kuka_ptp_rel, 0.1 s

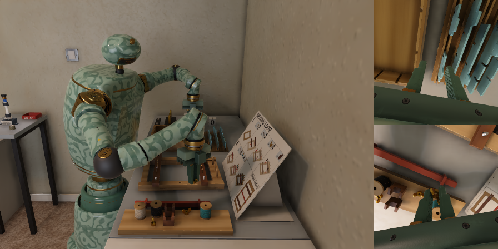R joints 74 51 -50 104 130 -141 -40, 520 -301 114, 0 -1 -100, 65 76 0, 13. L joints 120 69 -105 133 127 -104 16, 400 279 129, 0 -1 -100, 98 19 -1, 35. Torso joints 208. Base. Camera 678 -1132 602, -20 92 -32, 98 22 1

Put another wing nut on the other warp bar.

R: PTP_REL {A1 -0.80, A2 0.37, A3 0.27, A4 2.72, A5 0.54, A6 -0.27, A7 -5.56}
R: GRIP(0.0)
